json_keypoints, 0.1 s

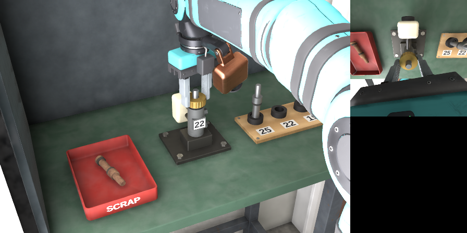R 672 86 958, 0 0 -100, 43 -90 0, 45. Camera -114 244 1453, 82 -11 -56, -16 -99 -3
{"arm": {"points": [671.8, 86.4, 1077.8, 657.9, 115.6, 957.8, 685.4, 57.2, 957.8]}}

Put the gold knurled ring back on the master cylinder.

{"arm": {"points": [671.9, 86.4, 1075.7, 661.7, 111.7, 955.7, 681.7, 60.9, 955.7]}}
